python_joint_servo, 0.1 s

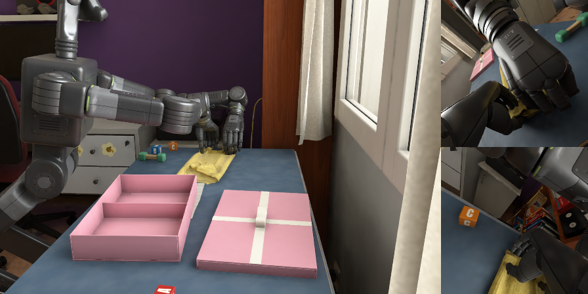R joints 87 3 -90 79 -108 54 -168, 490 164 31, -2 -5 -100, 39 92 -5, 22, tips 15 28 124, 21 66 125, 4 64 125, -13 67 121, -28 67 110. L joints 74 18 -46 48 90 -97 -87, 584 126 31, -3 -8 -100, 35 93 -9, 23, tips 15 -26 125, 21 -63 126, 4 -63 125, -12 -63 122, -28 -67 110. Torso joints 185. Base. Camera 340 -1330 469, 14 95 -28, 99 -15 -1
right.servo_j([1.526, 0.048, -1.565, 1.386, -1.893, 0.947, -2.930])
right.gripper.move(0.022)
right.move_thumb(0.015, 0.028, 0.124)
right.move_index(0.021, 0.066, 0.125)
right.move_middle(0.004, 0.064, 0.125)
right.move_ring(-0.013, 0.067, 0.121)
right.move_little(-0.028, 0.067, 0.110)
left.servo_j([1.287, 0.316, -0.797, 0.846, 1.578, -1.700, -1.524])
left.gripper.move(0.023)
left.move_thumb(0.015, -0.026, 0.125)
left.move_index(0.021, -0.063, 0.126)
left.move_middle(0.004, -0.063, 0.125)
left.move_ring(-0.012, -0.063, 0.122)
left.move_little(-0.028, -0.067, 0.110)
torso.move(0.185)
base.move(0.000, 0.000, 0.000)

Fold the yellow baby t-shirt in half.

right.servo_j([1.527, 0.060, -1.566, 1.403, -1.896, 0.948, -2.923])
right.gripper.move(0.016)
right.move_thumb(0.015, 0.030, 0.124)
right.move_index(0.021, 0.062, 0.125)
right.move_middle(0.004, 0.059, 0.125)
right.move_ring(-0.013, 0.063, 0.121)
right.move_little(-0.028, 0.061, 0.110)
left.servo_j([1.281, 0.312, -0.796, 0.851, 1.579, -1.695, -1.520])
left.gripper.move(0.011)
left.move_thumb(0.015, -0.033, 0.124)
left.move_index(0.021, -0.056, 0.125)
left.move_middle(0.004, -0.058, 0.125)
left.move_ring(-0.012, -0.057, 0.122)
left.move_little(-0.028, -0.061, 0.110)
base.move(0.000, 0.000, 0.001)
